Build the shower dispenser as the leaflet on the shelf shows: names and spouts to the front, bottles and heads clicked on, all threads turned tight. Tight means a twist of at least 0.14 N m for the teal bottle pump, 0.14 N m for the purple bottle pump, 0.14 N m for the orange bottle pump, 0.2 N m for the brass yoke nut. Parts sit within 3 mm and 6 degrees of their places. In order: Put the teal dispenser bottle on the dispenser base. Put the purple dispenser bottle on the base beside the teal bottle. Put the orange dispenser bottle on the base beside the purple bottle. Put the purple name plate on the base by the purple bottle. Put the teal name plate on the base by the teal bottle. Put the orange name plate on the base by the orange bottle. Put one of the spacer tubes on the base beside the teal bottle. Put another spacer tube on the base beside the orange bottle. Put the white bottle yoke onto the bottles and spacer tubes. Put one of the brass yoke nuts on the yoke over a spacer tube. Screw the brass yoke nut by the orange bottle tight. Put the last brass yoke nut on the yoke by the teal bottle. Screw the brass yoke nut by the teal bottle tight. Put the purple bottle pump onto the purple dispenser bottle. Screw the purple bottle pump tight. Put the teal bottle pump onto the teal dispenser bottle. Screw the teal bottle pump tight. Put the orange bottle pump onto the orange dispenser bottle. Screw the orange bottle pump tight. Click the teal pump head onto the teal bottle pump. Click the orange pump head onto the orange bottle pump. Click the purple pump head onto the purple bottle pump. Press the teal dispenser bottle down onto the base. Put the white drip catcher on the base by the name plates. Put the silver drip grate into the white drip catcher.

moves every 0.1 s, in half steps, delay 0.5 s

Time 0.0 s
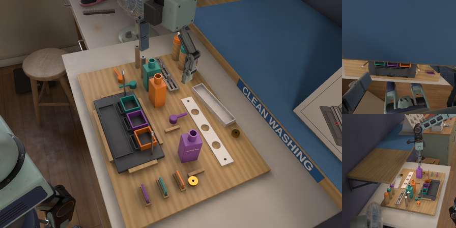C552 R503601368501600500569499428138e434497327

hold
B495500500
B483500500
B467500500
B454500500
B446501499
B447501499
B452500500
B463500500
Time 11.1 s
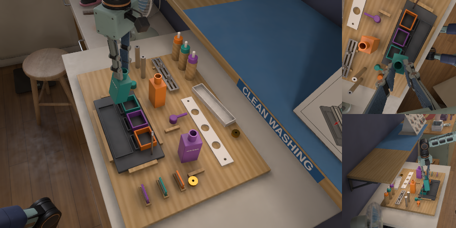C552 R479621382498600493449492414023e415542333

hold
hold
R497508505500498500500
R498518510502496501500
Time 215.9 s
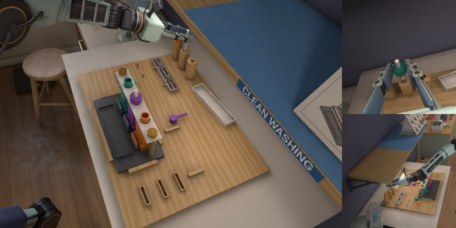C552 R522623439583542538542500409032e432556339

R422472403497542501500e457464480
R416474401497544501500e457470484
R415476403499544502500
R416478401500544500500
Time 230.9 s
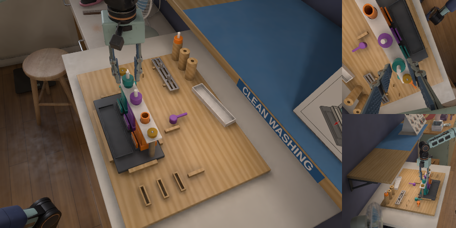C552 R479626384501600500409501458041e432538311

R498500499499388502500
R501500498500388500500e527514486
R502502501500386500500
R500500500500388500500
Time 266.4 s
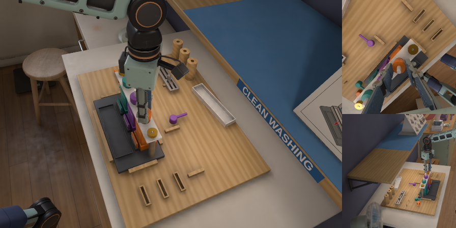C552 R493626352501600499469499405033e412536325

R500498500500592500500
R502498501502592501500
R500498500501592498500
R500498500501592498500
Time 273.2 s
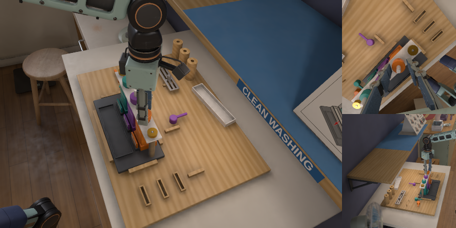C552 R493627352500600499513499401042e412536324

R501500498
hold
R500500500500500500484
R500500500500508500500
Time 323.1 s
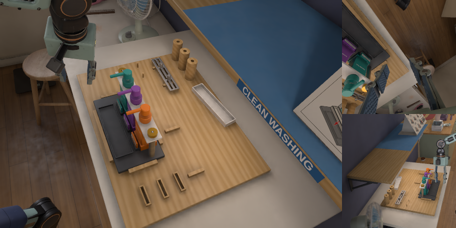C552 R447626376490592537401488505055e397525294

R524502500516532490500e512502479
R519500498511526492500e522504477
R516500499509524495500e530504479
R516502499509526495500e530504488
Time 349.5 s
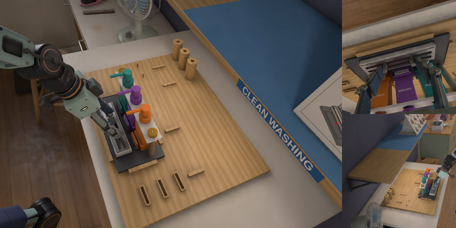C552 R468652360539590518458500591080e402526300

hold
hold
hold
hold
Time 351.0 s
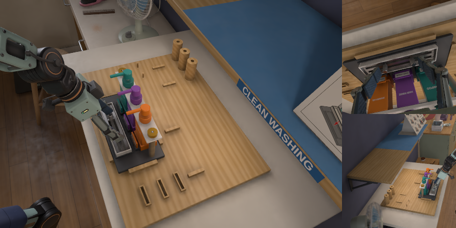C552 R468653360539590518458500591096e402527301

R425452509490500522500
R414460514487500527500
R416472514487500527500
R438488510491500520500
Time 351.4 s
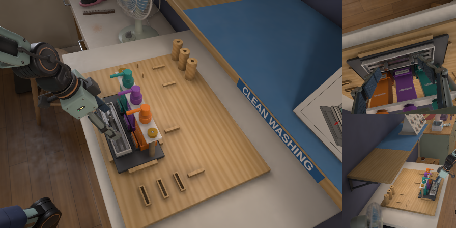C552 R464646359539591518458500591096e397525294

R462500506494500513500
R481506502
hold
hold
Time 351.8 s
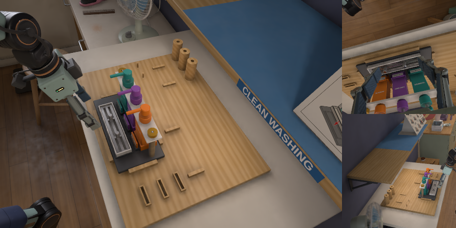C552 R450637361525596511458501591096e394524289

hold
hold
hold
hold
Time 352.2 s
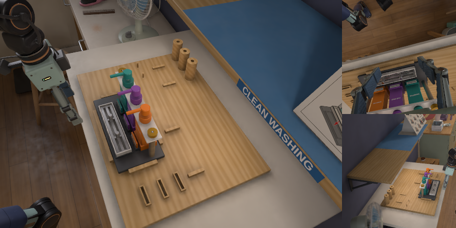C552 R442637362518598507458501591096e394524290

hold
hold
hold
hold
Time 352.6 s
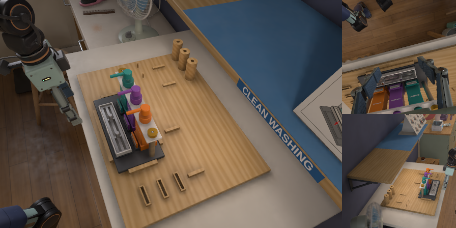C552 R442637362517598507458501591096e394524290

hold
hold
hold
hold
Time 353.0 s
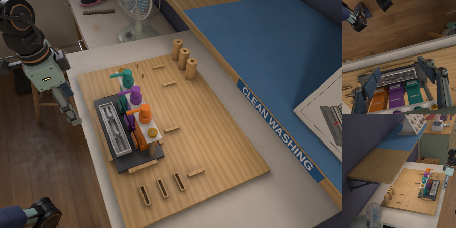C552 R442637362517598507458501591096e394524290

done
